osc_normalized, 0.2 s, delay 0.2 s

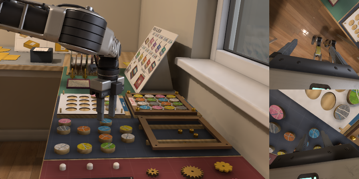R 428 -262 34, 0 1 -100, 95 30 0, 45. L 324 240 249, 0 0 -100, 0 -100 0, 110. Base. Camera -91 -1027 384, 61 74 -27, 78 -62 7

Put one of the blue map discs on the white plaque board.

[-0.001, -0.002, -0.033, 0.000, 0.000, 0.000, 0.18, 0.000, 0.000, 0.000, 0.000, 0.000, 0.000, -1.00, 0.000, 0.000, 0.000]
